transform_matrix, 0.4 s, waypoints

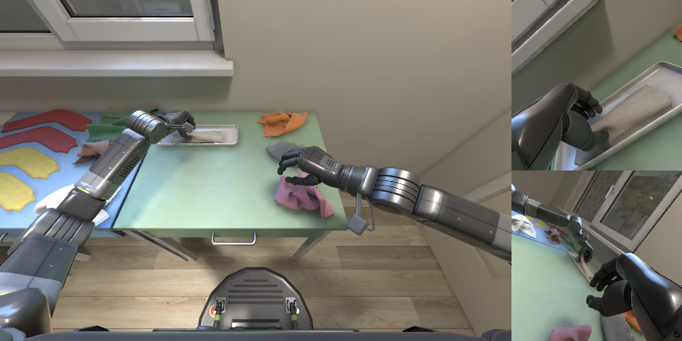R 389 -79 902, 29 51 -81, 52 62 58, 14, tips 15 32 125, 21 61 125, 4 61 126, -13 62 121, -27 64 110. L 656 255 803, 28 -8 -96, -96 7 -29, 31, tips 15 -24 125, 21 -69 126, 4 -69 125, -13 -70 122, -28 -72 109. Base. Head 0 48. Camera 129 0 1290, 58 0 -82, 0 -100 0
right matrix: -0.802 0.519 0.295 0.389 0.591 0.624 0.511 -0.079 0.081 0.584 -0.808 0.902; gripper: 0.014; thumb: 0.015 0.032 0.125; index: 0.021 0.061 0.125; middle: 0.004 0.061 0.126; ring: -0.013 0.062 0.121; little: -0.027 0.064 0.110
left matrix: -0.092 -0.956 0.279 0.656 -0.994 0.072 -0.082 0.255 0.059 -0.285 -0.957 0.803; gripper: 0.031; thumb: 0.015 -0.024 0.125; index: 0.021 -0.069 0.126; middle: 0.004 -0.069 0.125; ring: -0.013 -0.070 0.122; little: -0.028 -0.072 0.109
base: 0.000 0.000 0.000
head: 0.001 0.837

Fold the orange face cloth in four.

right matrix: -0.802 0.519 0.295 0.389 0.591 0.624 0.511 -0.079 0.081 0.585 -0.807 0.902; ring: -0.013 0.061 0.121
left matrix: -0.083 -0.957 0.278 0.649 -0.995 0.066 -0.071 0.250 0.050 -0.283 -0.958 0.840; gripper: 0.039; thumb: 0.015 -0.021 0.125; index: 0.021 -0.073 0.126; middle: 0.004 -0.073 0.125; ring: -0.013 -0.074 0.122; little: -0.028 -0.076 0.109
head: 0.003 0.837
